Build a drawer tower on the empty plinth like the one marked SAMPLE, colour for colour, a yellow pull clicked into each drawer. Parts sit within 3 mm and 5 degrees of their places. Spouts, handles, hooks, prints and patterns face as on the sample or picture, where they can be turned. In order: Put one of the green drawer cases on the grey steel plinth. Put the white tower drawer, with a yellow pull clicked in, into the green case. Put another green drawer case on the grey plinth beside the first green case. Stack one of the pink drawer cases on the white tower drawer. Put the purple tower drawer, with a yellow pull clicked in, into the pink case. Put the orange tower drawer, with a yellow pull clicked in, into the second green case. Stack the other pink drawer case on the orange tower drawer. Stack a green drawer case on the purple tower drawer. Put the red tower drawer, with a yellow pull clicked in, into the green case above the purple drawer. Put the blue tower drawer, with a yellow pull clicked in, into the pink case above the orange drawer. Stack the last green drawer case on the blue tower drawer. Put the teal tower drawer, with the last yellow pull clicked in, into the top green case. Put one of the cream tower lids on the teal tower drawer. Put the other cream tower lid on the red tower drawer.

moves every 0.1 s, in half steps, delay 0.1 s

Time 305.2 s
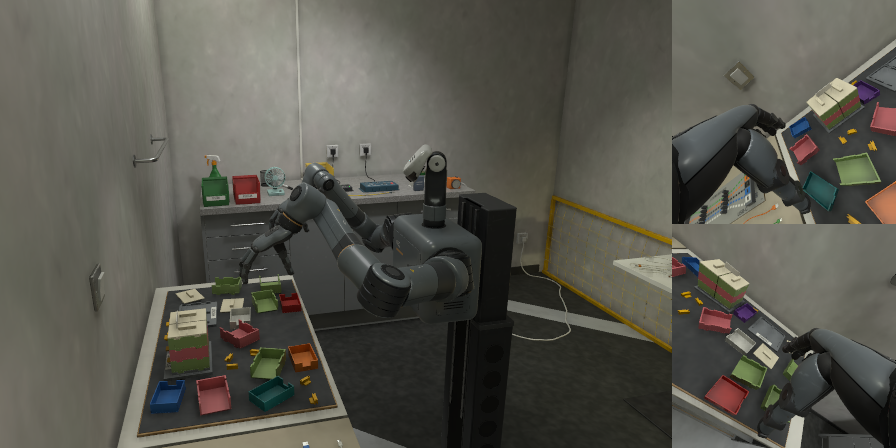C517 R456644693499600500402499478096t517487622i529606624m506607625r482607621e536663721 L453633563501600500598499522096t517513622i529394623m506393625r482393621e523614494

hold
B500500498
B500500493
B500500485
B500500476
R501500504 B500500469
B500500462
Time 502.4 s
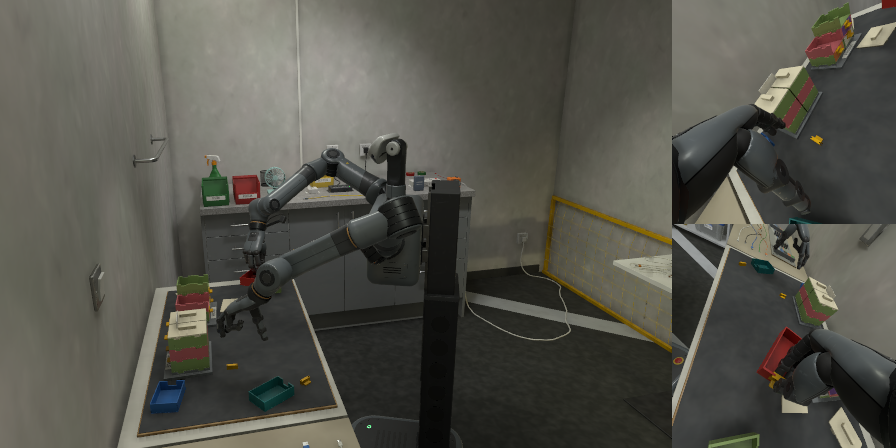C517 R426678689508599508466510406003t516536623i524555625m506556624r486543556e494596759 L434680568500600500596500472096t517513622i529394623m506393625r487460567e537592552

R446472487496536500500e491478465
R447474486496536501500t507534483
R446474487498536501500
R446476487498536501500
R446482487496538501500
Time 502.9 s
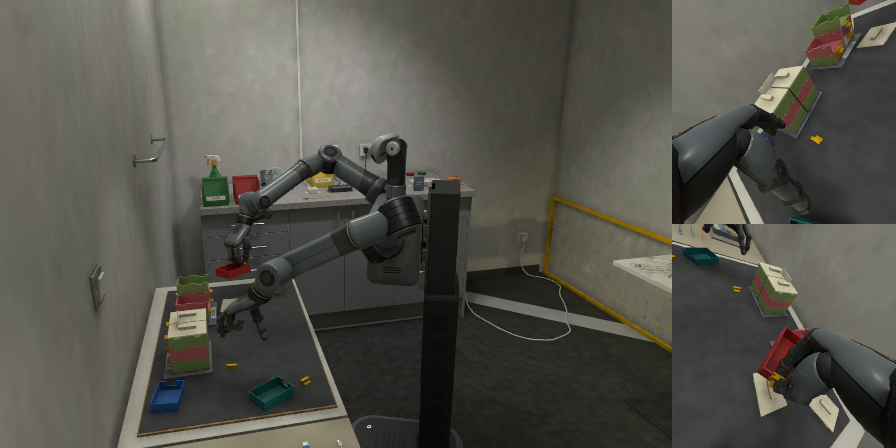C517 R411671685511599502437508423003t517536623i524555625m506556624r486543556e491591749 L434680568500600500596500472096t517513622i529394623m506393625r487460567e537592552

R446490487496536501500
R446496487498536501500
R446500487498536501500e486494441
R447502486496536501500
R447504486497536503500
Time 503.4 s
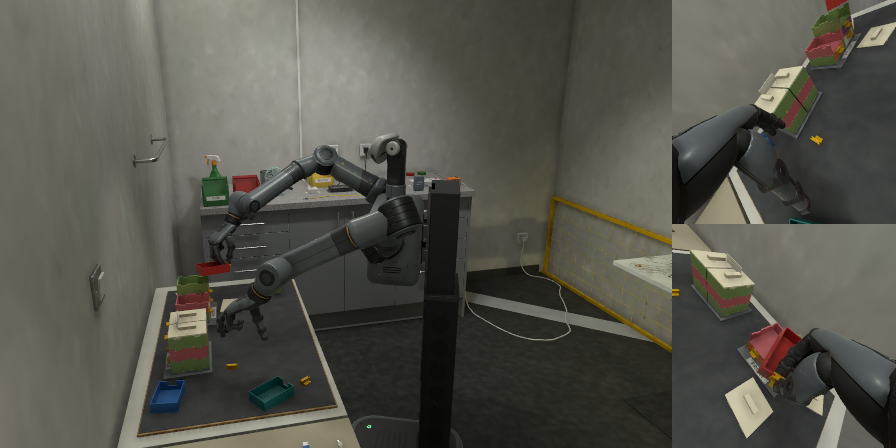C517 R396669682511599495415506448003t517536623i524555625m506556624r486543556e487590737 L434680568500600500596500472096t517513622i529394623m506393625r487460567e537592552

R450504487499534503500
R458504491499530503500e487516462
R467506491499524503500e488516470
R476508492499518503500
R483506496499512503500
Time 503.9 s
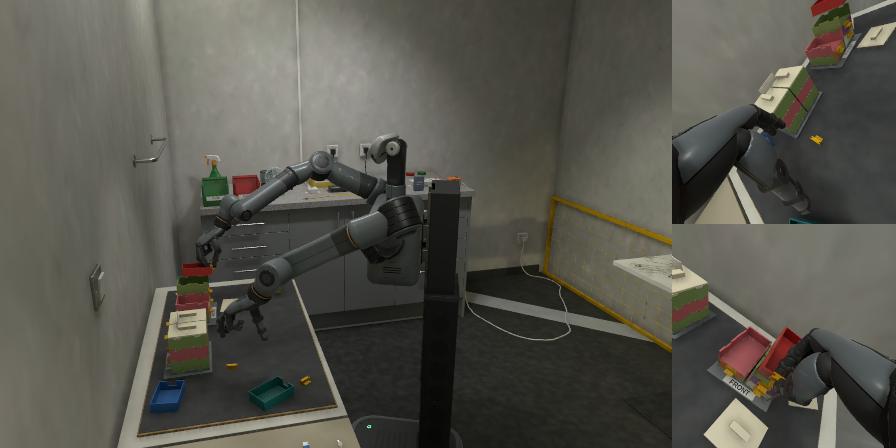C517 R385670678507599490404504473003t517536623i524555625m506556624r486543556e483593725 L434680568500600500596500472096t517513622i529394623m506393625r487460567e537592552

R491502499
hold
hold
hold
hold
R500500500500502500500
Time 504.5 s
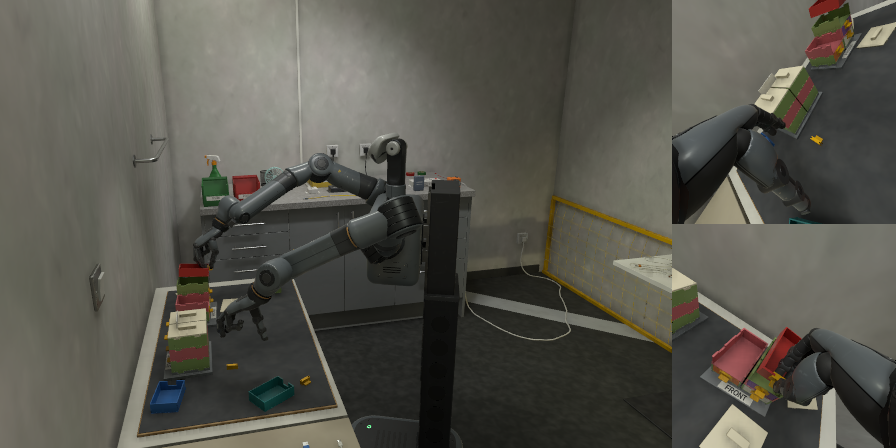C517 R383671678506599490403503476003t517536623i524555625m506556624r486543556e482594722 L434680568500600500596500472096t517513622i529394623m506393625r487460567e537592552

hold
hold
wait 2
R499508496497500499500
R498516494495502498500
R499520496
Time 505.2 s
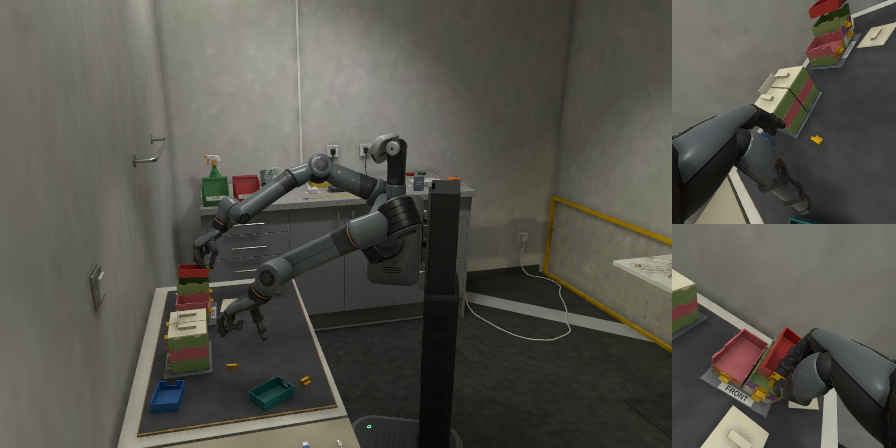C517 R383672677507599489403504477003t517536623i524555625m506556624r486543556e482595722 L434680568500600500596500472096t517513622i529394623m506393625r487460567e537592552

R500518500
R500510504
R500504504503500501500
R499502503507500502500
R501504497513500501500
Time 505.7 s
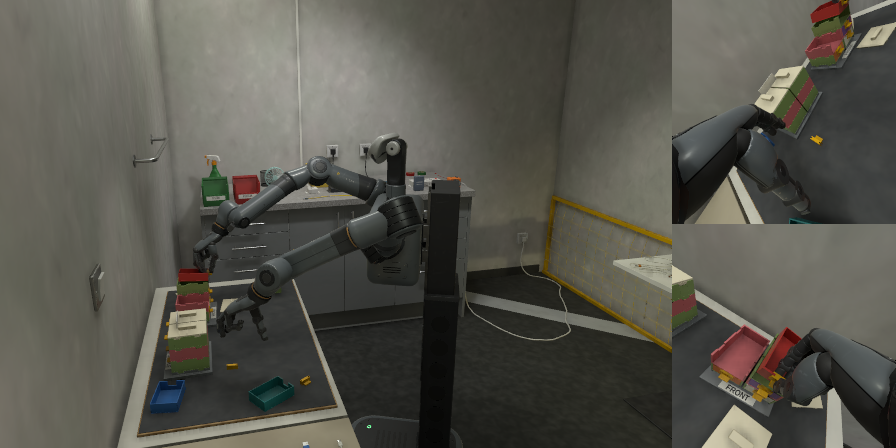C517 R383675678507599489403504478003t517536623i524555625m506556624r486543556e481597722 L434680568500600500596500472096t517513622i529394623m506393625r487460567e537592552

R502504495516500502500
R504504494514500503500
R512504498508502503500t507535482m500487494
R518502502e509480501
R516502502
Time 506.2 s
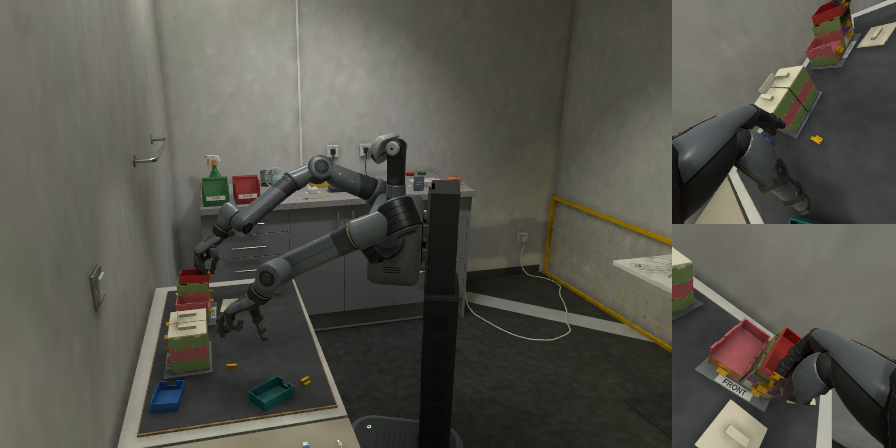C517 R384677677505600499402504479003t517536623i524555625m506556624r486543556e482595716 L434680568500600500596500472096t517513622i529394623m506393625r487460567e537592552

hold
hold
hold
hold
hold
hold
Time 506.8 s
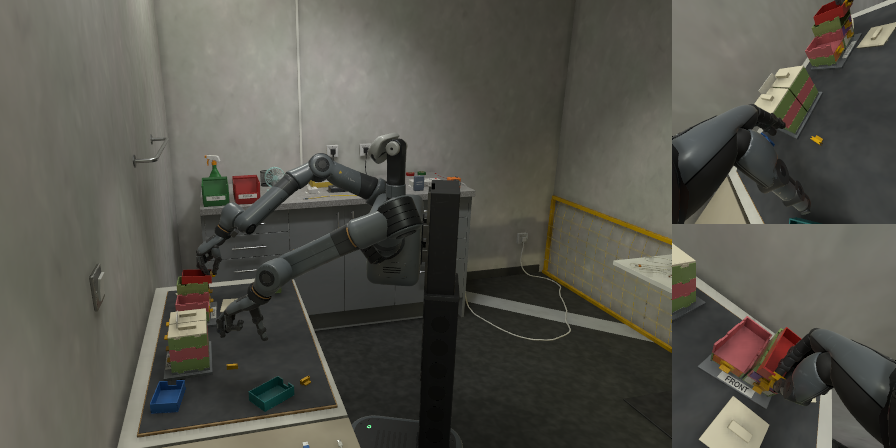C517 R386677677505600499402504479003t517536623i524555625m506556624r486543556e483593717 L434680568500600500596500472096t517513622i529394623m506393625r487460567e537592552

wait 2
R500504500
R500508500501498497500
R500512500
R496510500501500497500
R495508498502500495500
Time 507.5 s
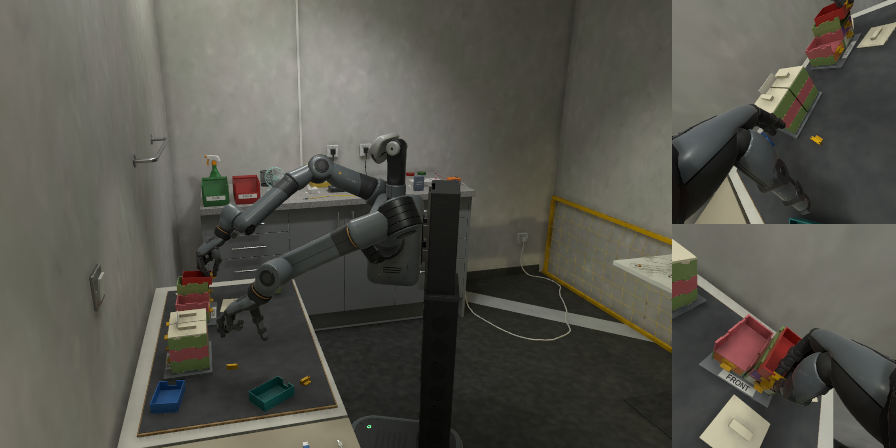C517 R385678678506600500403506478003t517536623i524556625m506556624r486543556e482595717 L434680568500600500596500472096t517513622i529394623m506393625r487460567e537592552

R494508496502500493500
R493510498500500494500
R493510498500500496500
R492508497501500497500
R490506497501500497500
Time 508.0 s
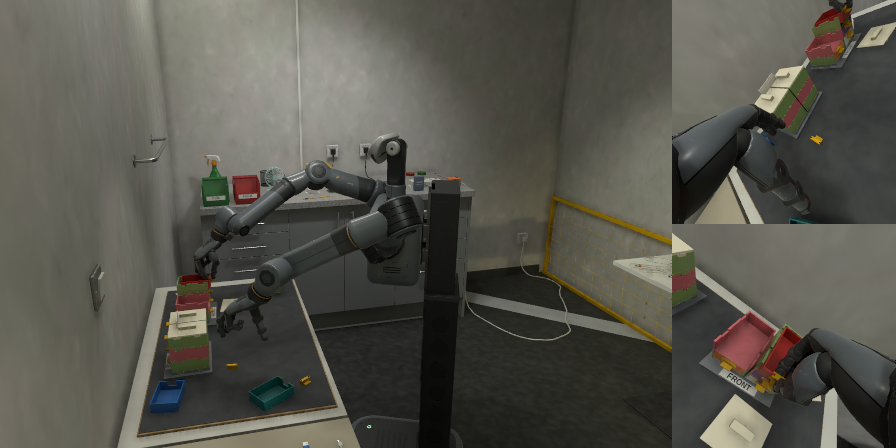C517 R384681677511599501403511479003t517536623i524556625m506556624r486543556e480601717 L434680568500600500596500472096t517513622i529394623m506393625r487460567e537592552

R491506499
R493506498
R496506500500500500500
hold
hold
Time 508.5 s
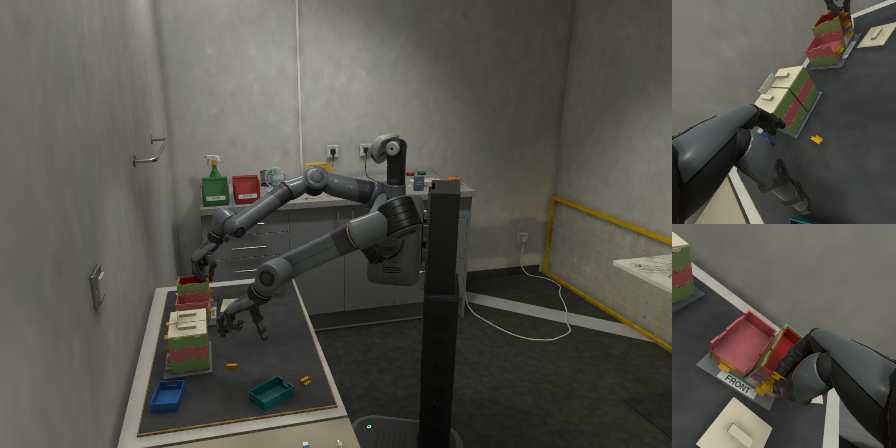C517 R382683677512599501403512479003t517536623i524556625m506556624r486543556e478605716 L434680568500600500596500472096t517513622i529394623m506393625r487460567e537592552

hold
hold
R498498501t505524490i499490496m500491496
R498496501t501506498i500498499m500498499
Rt500499500i500501500m500501500
Rt500498500i500501500m500501500
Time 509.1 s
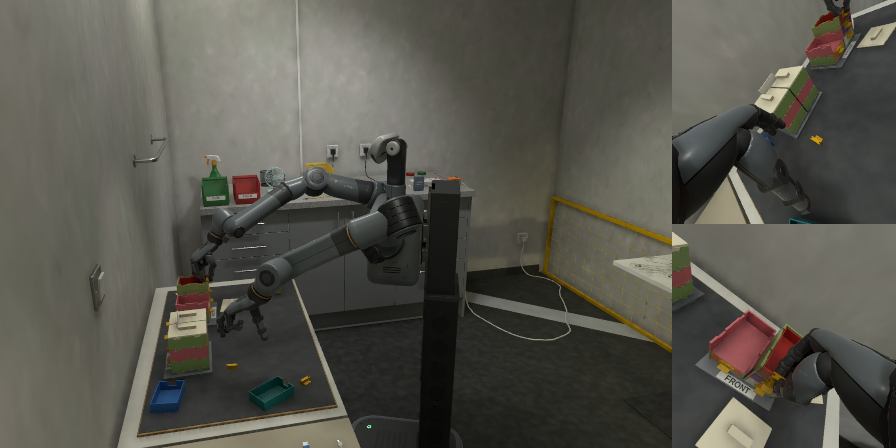C517 R381683677512599501403512479004t517535623i524556625m506556624r486543556e478606716 L434680568500600500596500472096t517513622i529394623m506393625r487460567e537592552

Rt500498500i500502500m500502500
Rt500498500i500502500m500503500
Rt500494500i501507500m500507500r500499502
Rt500494500i501508500m500507500r500499505
Rr500499505
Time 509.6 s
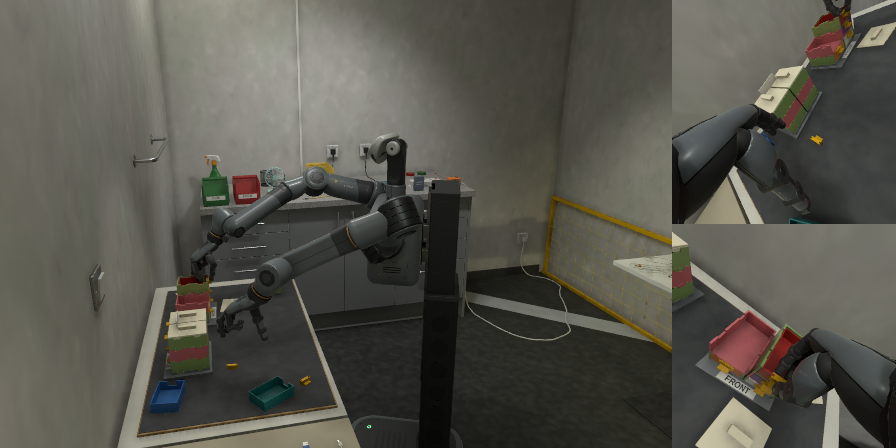C517 R381683677512599501403512479012t517531624i525560625m506560624r486543557e478606716 L434680568500600500596500472096t517513622i529394623m506393625r487460567e537592552

Rm500503500r500499505
Rr500499505
Rr500499504
Rr500499503
hold
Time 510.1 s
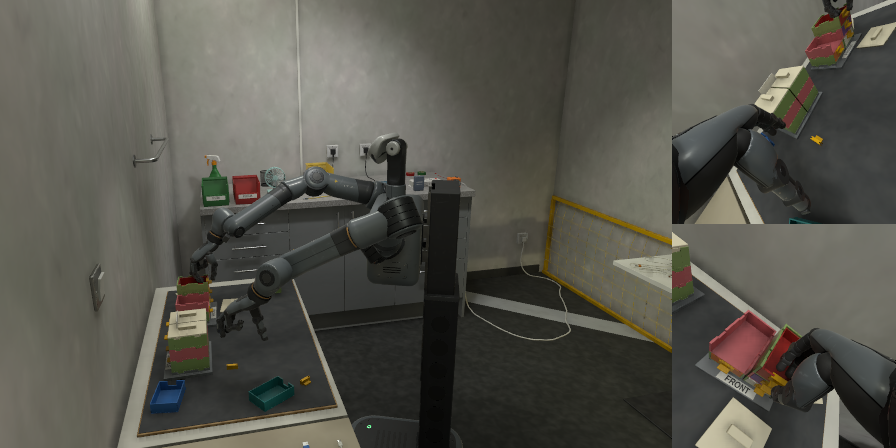C517 R381683677512599501403512479023t517527623i525566625m506566624r487541565e478606716 L434680568500600500596500472096t517513622i529394623m506393625r487460567e537592552

Rt500501500
hold
L500498500
L500488500
L500474500
L500458500
L503448501
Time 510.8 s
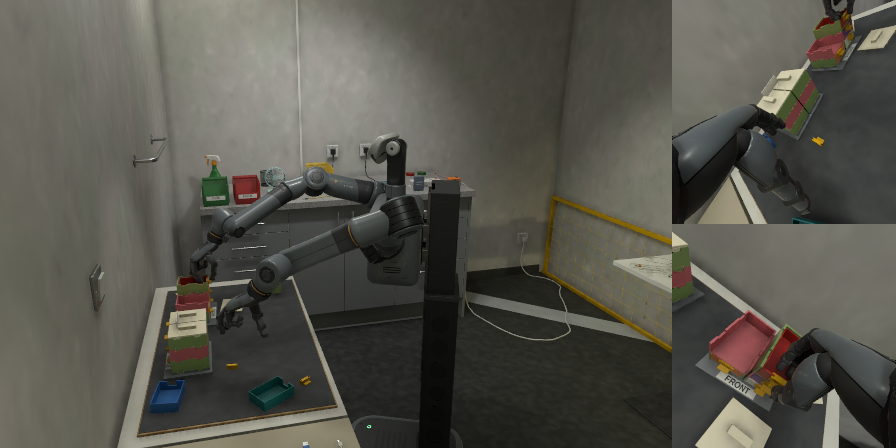C517 R381683677512599501403512479022t517528623i525566625m506566624r487540566e478606716 L434676568500600500596500472096t517513622i529394623m506393625r487460567e538592553

L503454501
L500468500
hold
L500496500
hold
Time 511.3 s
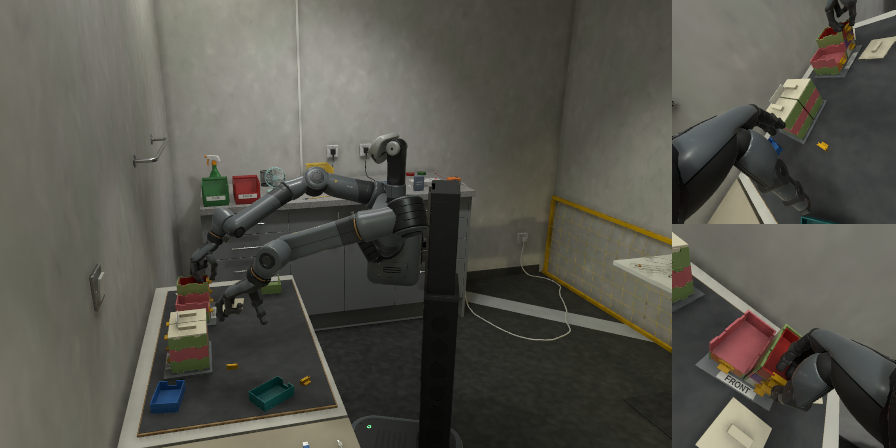C517 R381683677512599501403512479022t517528623i525566625m506566624r487540566e478606716 L434668568500600500596500472096t517513622i529394623m506393625r487460567e542592553

hold
hold
L499502503499500498500
L499504509502498493500
L498506518502494489500
L499508524502488482500e477510490
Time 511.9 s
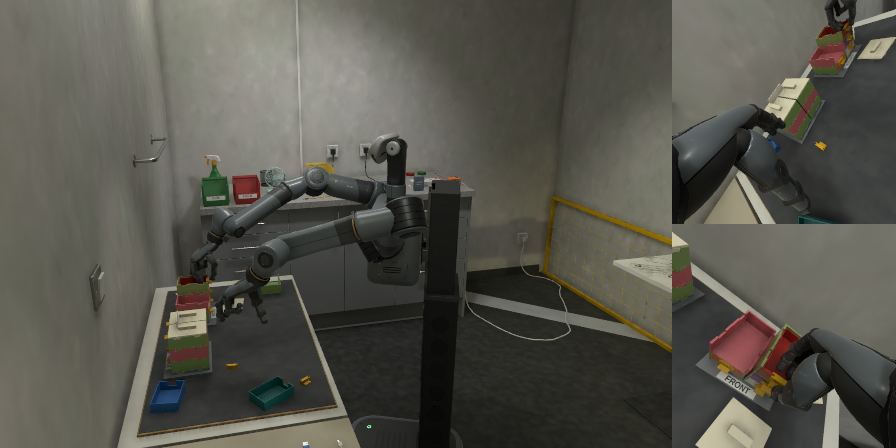C517 R381683677512599501403512479022t517528623i525566625m506566624r487540566e478606716 L434668570503600501596497473096t517513622i529394623m506393625r487460567e541592553

L497510531502484478500e466516485
L495508536501480476500e457516484
L494506539498474473500e452516487
L492502540494466474500e446522487
L489498539491460478500
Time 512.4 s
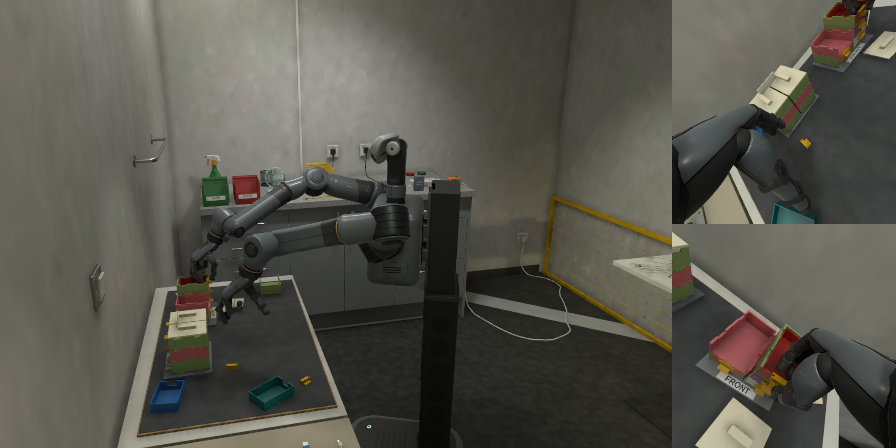C517 R381683677512599501403512479022t517528623i525566625m506566624r487540566e478606716 L434670579525597504597475492096t517513622i529394623m506393625r487460567e531596550

L482492537487454484500
R502500499 L479488534485450489500
L476482531484446498500
L475476529484444504500
L475470525485442510500
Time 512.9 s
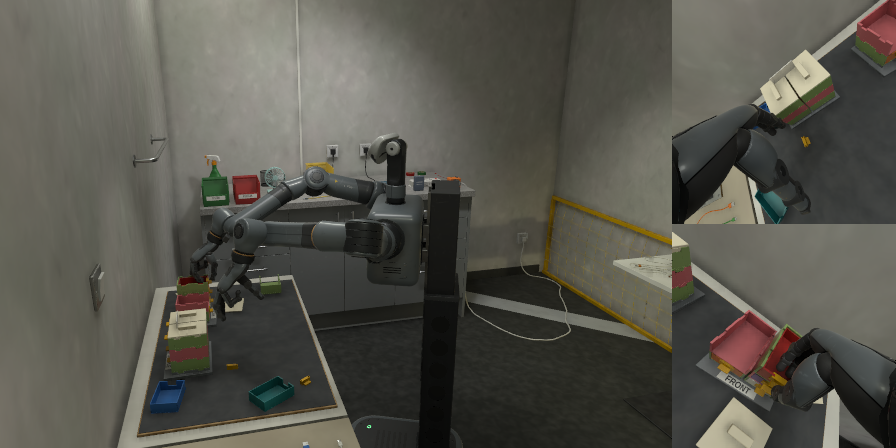C517 R382683676512599501403512479022t517528623i525566625m506566624r487540566e478605716 L429667588533594506587467538096t517513622i529394623m506393625r487460567e515604547

L476468520487444516500
L477466518488448520500e453532505
L480466514491452521500e457534506
L484470508493458520500e464532506
L487474505495466519500e471526507
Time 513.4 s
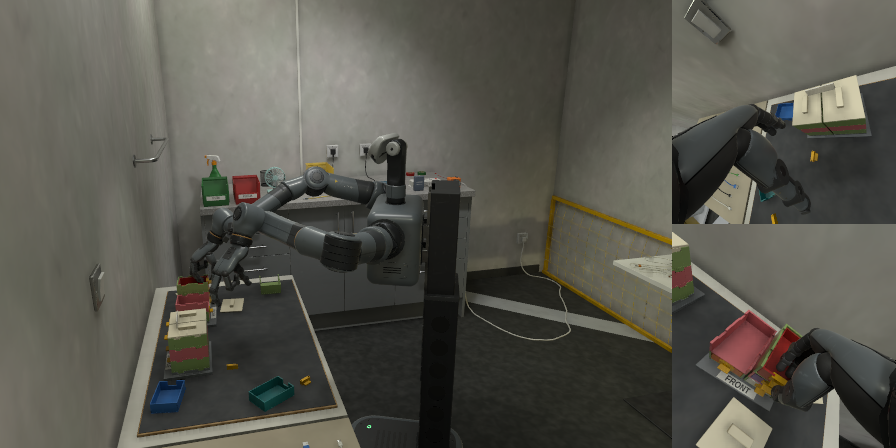C517 R382683677512599501403512479022t517528623i525566625m506566624r487540566e478606716 L422659593514599507562485577096t517513622i529394623m506393625r487460567e501613548

L491480505497474514500
L495486504497482510500
hold
hold
L500500500500500500500
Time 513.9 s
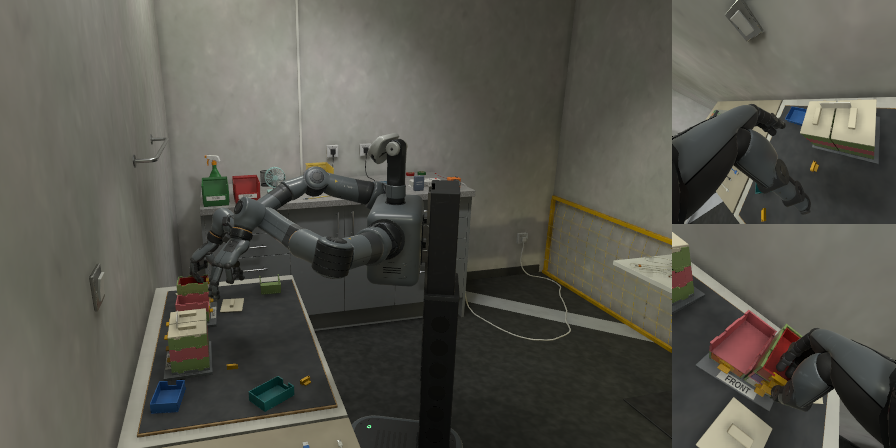C517 R382683676512599501403512479022t517528623i525566625m506566624r487540566e478606716 L420655594504600506548493587096t517513622i529394623m506393625r487460567e496617550

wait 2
R500488500 L501508497500496500500t500495502i499505501m500506500
R501474504 L502518495502490499500t500489502i499511501m500511500
R510462513500502500500 L503532490502484499500t500489502i499511501m500512500
R523460525500504500500t500498500i500502499m500502500e518446519 L501546487502478499500t500489500i499512500m500512500
R539464545500506500500e531426529 L502560484500474500500t500490500i499512500m500512500
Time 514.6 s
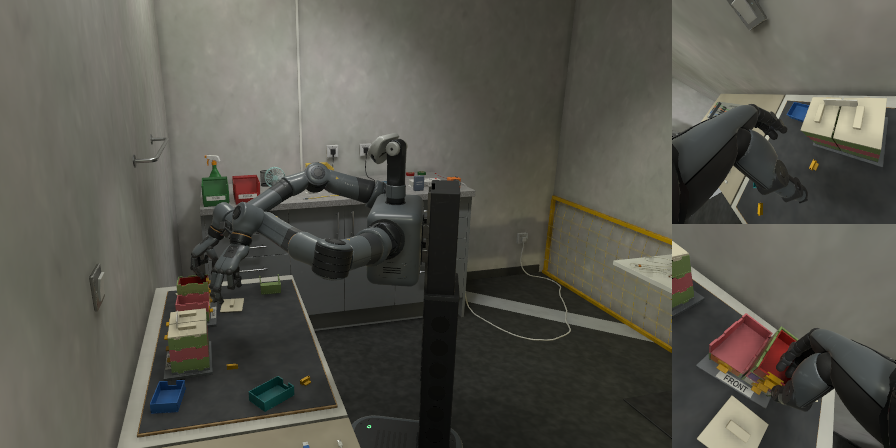C517 R383677678512599501403512480022t517528623i525566625m506566624r487540566e479602718 L420660592503600507540492591081t517502624i528405625m506404625r487460567e496618550

R552472561501510502500i500502500 L504570481501470502500t500490500i499511500m500512500
R560482571501512502500 L503578480503466501500t500488500i499511500m500512500
R564486576501512502500e547434548 L500580478502466499500t500489500i499511500m500512500
R565490578500512500500e549446565 L500582478502466499500t500491500i499512500m500512500
R564494576500512500500e547460572 L501580480503468501500t500491500i499507500m500511500
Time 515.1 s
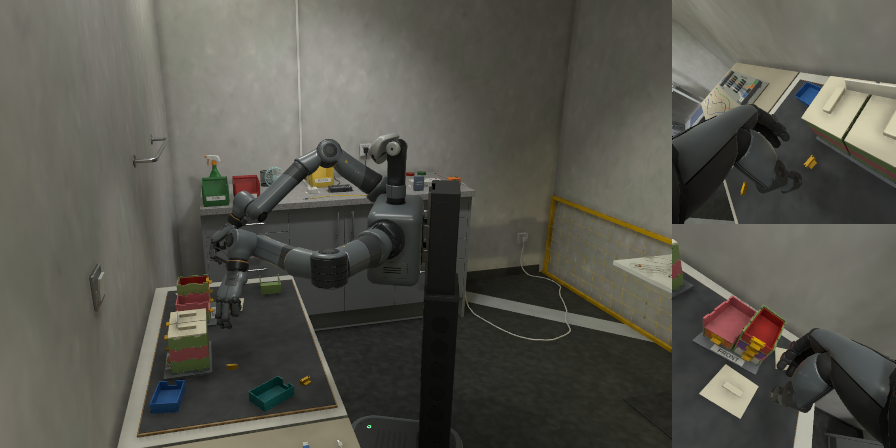C517 R397671695510600500401510489026t517526623i525568625m506568624r487540566e490582727 L420680587501600509512490599046t517486624i526424625m506423625r487460567e494625550

R566498577500512500500e549470577 L502572484501472502500t500490500i499506500m500505500
R568500576500512500500e550482584 L501558487500478500500t500499499
R566502575501512502500e551496594 L501544491500484500500t501488497i499509498m500507498r500499498
R563504574501510502500e555512603 L502532495500490500500t500497500i500501500m500501500r500499500
R563508574500510500500e556530607 L501516497t500491499i500504499m500504499r500500499
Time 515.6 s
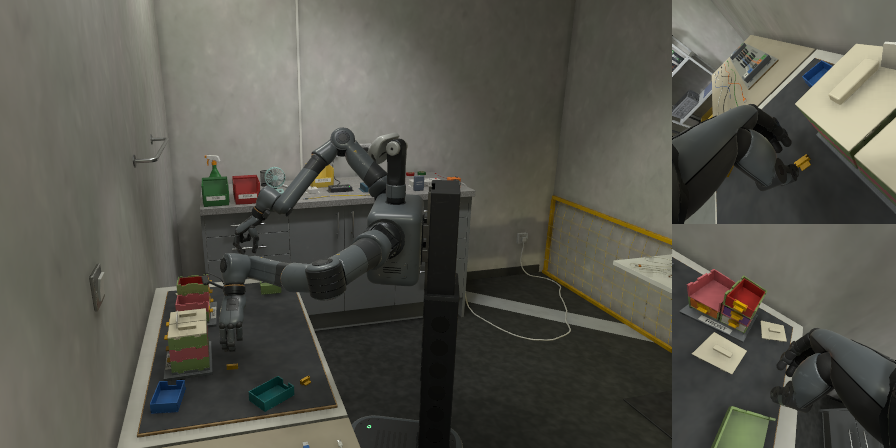C517 R415671716508600499400508500026t517526623i525568625m506568624r487540566e504574748 L421696583499599510491490599024t518474623i525435624m506434624r487459566e491632551

R560510571500510500500e559542603 L500504500500498500500t499503501i500497501m500497501r500500501
R551510560500510500500e553546587 L500498500t499502500
R542512548502508499500e546546568 Lr500500501
R531510535502506499500e537540550
R520508524500504500500e526532535
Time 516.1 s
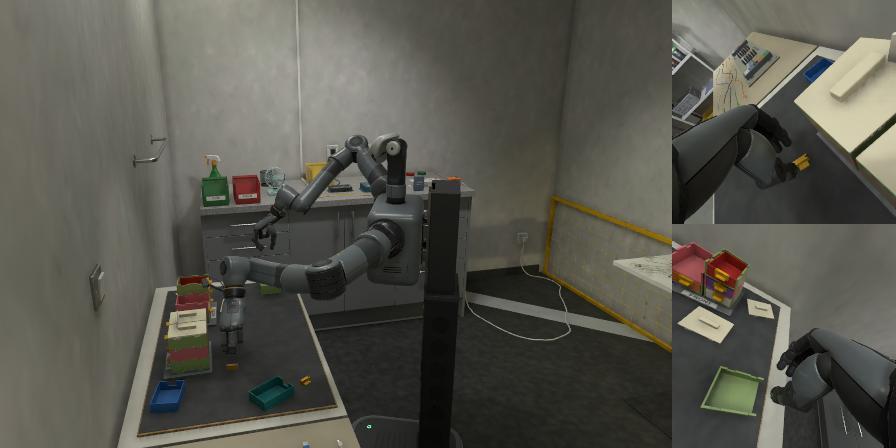C517 R429673732507600498401507509026t517526623i525568625m506568624r487540566e519585773 L421697583499599510489490599026t517474623i525432625m506432625r487459567e491633551

R509506512e514518518
Lt500500501
R500500500
hold
L500502500
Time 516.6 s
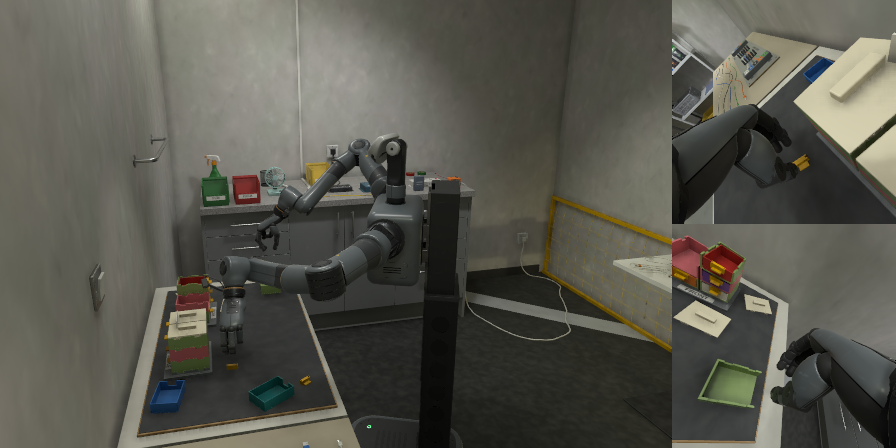C517 R431674734507600498401507510026t517526623i525568625m506568624r487540566e523589778 L420697583499599510489490599026t517475624i525432625m506432625r487459567e491633551

L502510499
L504520499500502500500
L506530498
L506536498
L504536499
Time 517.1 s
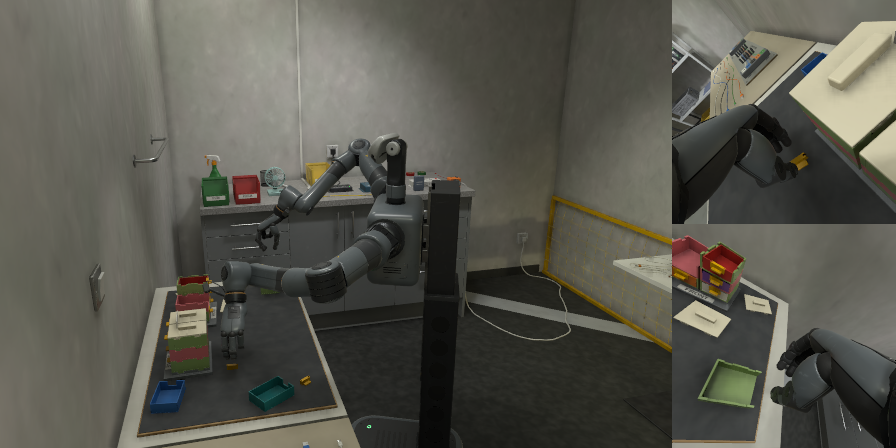C517 R431674734507600498401507510026t517526623i525568625m506568624r487540566e523589778 L421702582499599510490490599026t517475624i525432625m506432625r487459567e492634551

L500536500
L500534500
L500528500t500496500i500504500m500503500
L500520500t500494500i499506500m500505500
L500514500t500494500i499506500m500505500
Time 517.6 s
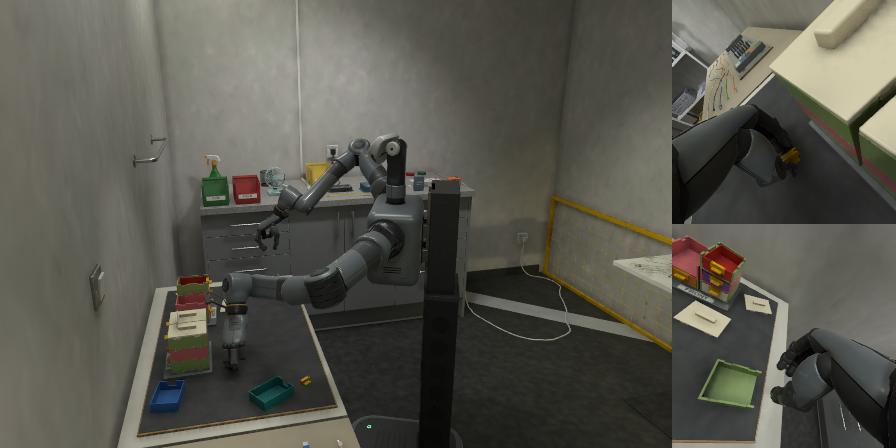C517 R431674734507600498401507510026t517526623i525568625m506568624r487540566e523589778 L422711582499599510490490599023t517473624i525434625m506433625r487459567e491638551

Lt500494500i499506500m500505500
Lt500494500i499506500m500505500
Lt500494500i499507500m500505500
Lt500494499i500502499m500505499
Lm500506500
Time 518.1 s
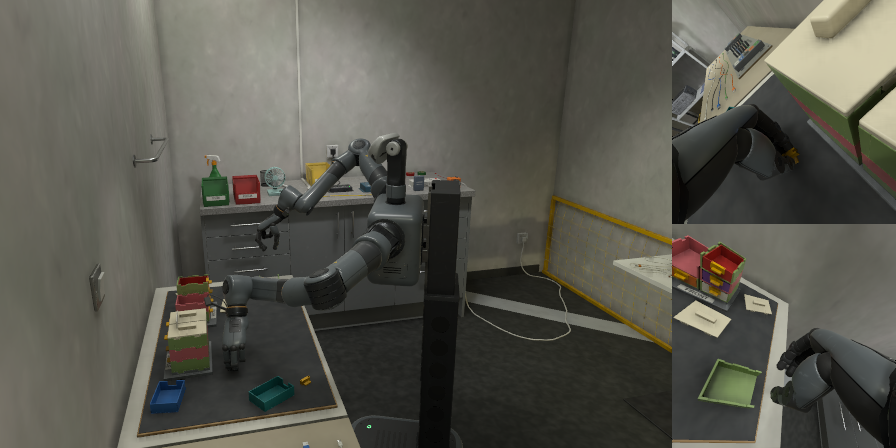C517 R431674734507600498401507510026t517526623i525568625m506568624r487540566e523589778 L421712582499599510490490599007t516465624i524442626m506441625r487459567e491639551

L500502500t502487495i499508497m500505497r500500499
Lt503476490i499516495m500510495r500500497
Lt505466483i498520492m500515491
Lm500514492r500500497
Lm500514492r500500497
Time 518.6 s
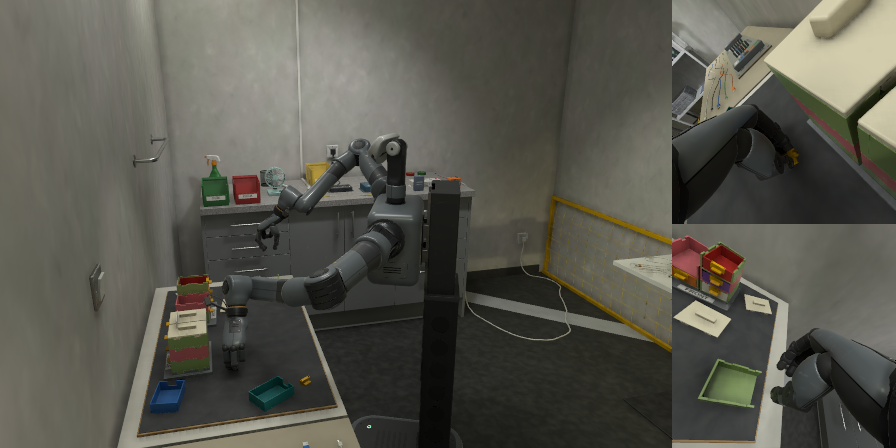C517 R431674734507600498401507510026t517526623i525568625m506568624r487540566e523589778 L421712582499599510490490599003t515463624i524445625m506443624r487459564e491639551

Li499517493r500500497
Lr500500497
R503500501 L503498501
R508496510500502500500e513510512 L502488499t507466484r500499497
R519492521501504502500e529522525 L500470500
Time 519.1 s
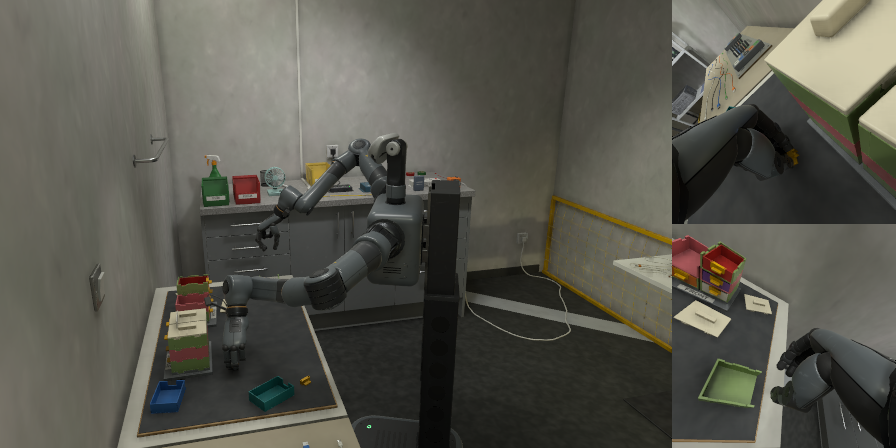C517 R431674734507600498401507510026t517526623i525568625m506568624r487540566e523589778 L422712582499599511490489599003t515463623i524445625m506443624r487459560e491639551

R534492538501506502500e551534538 L497446499
R547494555501508502500e570544542 L497428497m500514493r500499498
R557496570501510502500e588546539 L489412494
R562500581501512502500 L480404486
R558504589500514500500 L471402479
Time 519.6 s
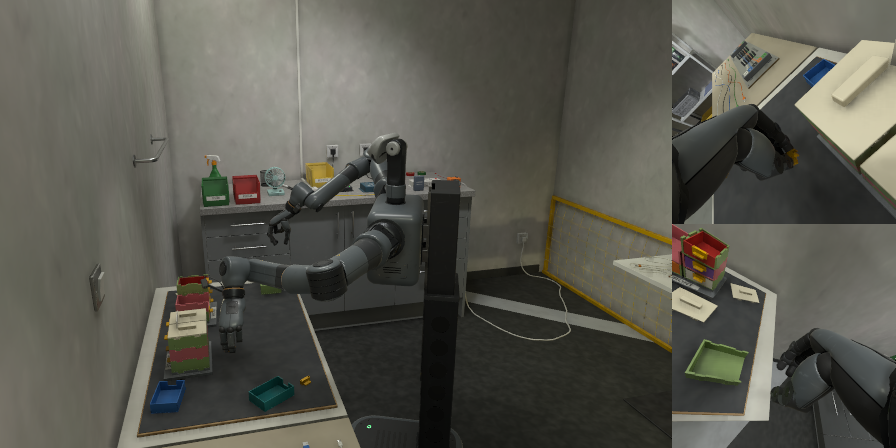C517 R442672748505600498402505518026t517526623i525568625m506568624r487540566e538599787 L420694581499599510490489599003t515463624i524445625m506443624r486458557e492633550

R553510593500514500500 L464404473
R555514592503512501500 L453416467500502500500t508466483
R562516588503512501500 L444434462
R569518578501512502500 L433466453503500501500
R572520569501512502500 L424500448503500501500
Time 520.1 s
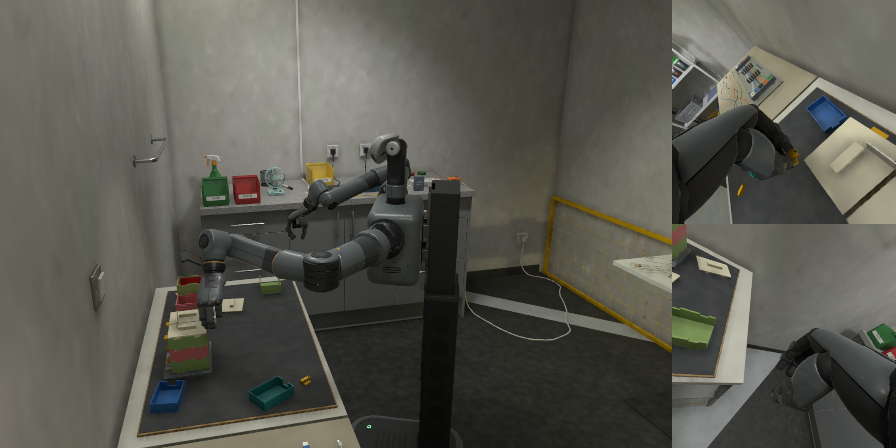C517 R458676772503600499405503530026t517526623i525568625m506568624r487540566e564610789 L407673573499599511491489599003t515463624i524445625m506443624r486458556e489628552

R564522555502510499500 L427540449
R554522539502508499500 L435568454
R541518527500506500500 L442584462499502503500
R528514517500504500500 L451586468e474532527
R514508509 L462578474e478528526
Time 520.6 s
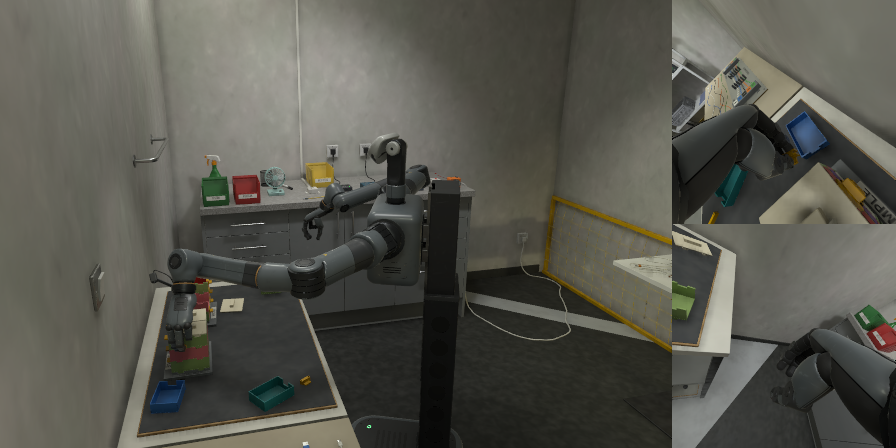C517 R473681784502600499407502537026t517526623i525568625m506568624r487540566e584617783 L390686561499599513491487599003t515463624i524445625m506443624r486458556e479635560

L471566479t509466483e479522523
R501500502 L480552488501500502500e488520518
L489536494
L497520497
hold
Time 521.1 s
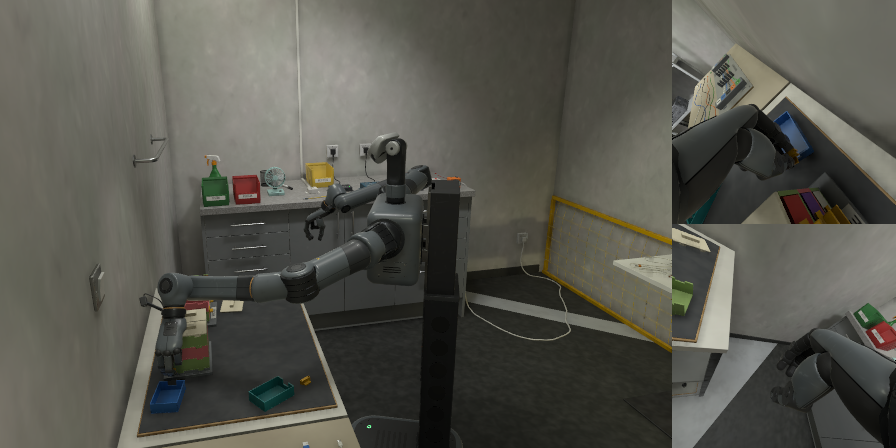C517 R474682785502600499407502537026t517526623i525568625m506568624r487540566e585617782 L384700557499599513492487599003t516463624i524445625m506443624r486458556e474641566

hold
hold
hold
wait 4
L502506499499494498500
L502510499499488498500
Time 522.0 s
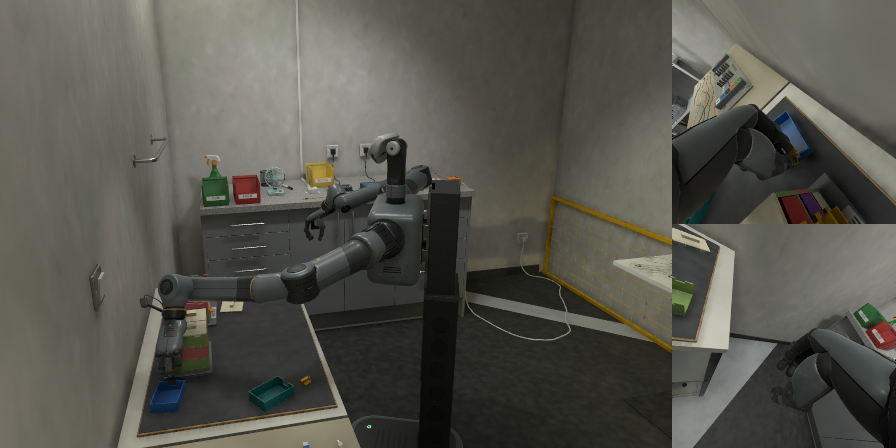C517 R474682785502600499407502537026t517526623i525568625m506568624r487540566e585617782 L384701557498599513491487599003t516463624i524445625m506443624r486458556e474642566

L503512501499486498500
L503512501499486498500
L502510499
L503508497
L503506497
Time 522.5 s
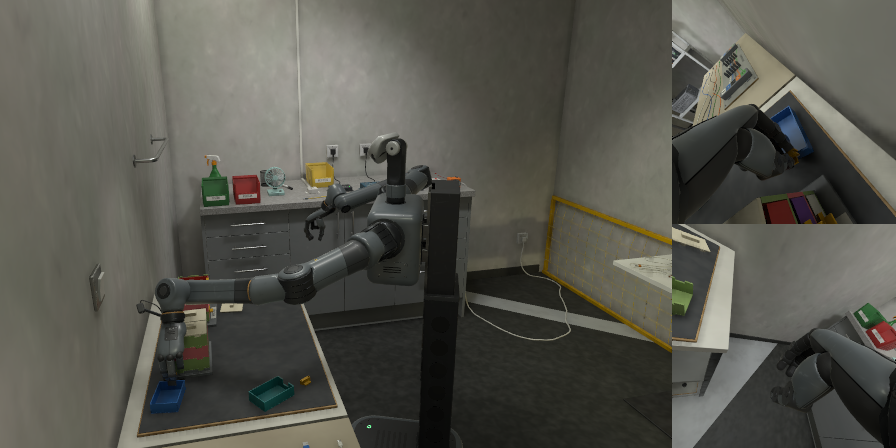C517 R474682785502600499407502537026t517526623i525568625m506568624r487540566e585617782 L385704557499599512481488597003t516463624i524445625m506443624r486458556e472643569

L503506497
L501504497
L502506499
L500508500
L500508500
